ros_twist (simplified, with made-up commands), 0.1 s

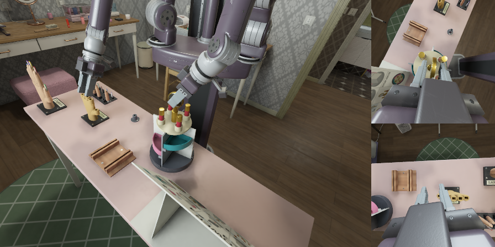R 350 -404 204, 48 -14 -86, -28 -96 0, 31. L 384 -25 281, -10 -52 -85, -98 18 0, 32. Base. Camera 871 96 618, -74 -12 -66, -24 97 9

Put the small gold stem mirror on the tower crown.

right_twist: {linear: {x: 0.000, y: 0.000, z: 0.000}, angular: {x: 0.00, y: 0.00, z: 0.00}}
right_gripper: {position: 0.031}
left_twist: {linear: {x: -0.009, y: 0.010, z: 0.131}, angular: {x: 0.00, y: 0.00, z: 0.00}}
left_gripper: {position: 0.032}
cmd_vel: {linear: {x: 0.000, y: 0.000}, angular: {z: 0.00}}
